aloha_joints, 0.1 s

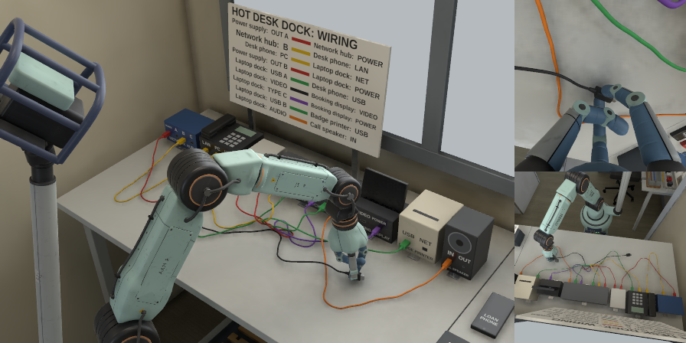R joints 25 16 90 0 56 50, 488 -232 26, 4 -12 -99, 27 -95 13, 18, tips 0 29 102, 11 4 147, -10 4 147. Torso joints 41. Base. Camera -504 -883 1179, 59 56 -58, 65 -76 -7
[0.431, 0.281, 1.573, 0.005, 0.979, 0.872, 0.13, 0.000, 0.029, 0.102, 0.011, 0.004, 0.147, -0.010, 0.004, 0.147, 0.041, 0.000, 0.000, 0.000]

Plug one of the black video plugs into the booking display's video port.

[0.431, 0.289, 1.561, -0.005, 0.994, 0.981, 0.03, 0.000, 0.029, 0.103, -0.006, 0.003, 0.140, 0.006, 0.001, 0.139, 0.041, 0.000, 0.000, 0.000]
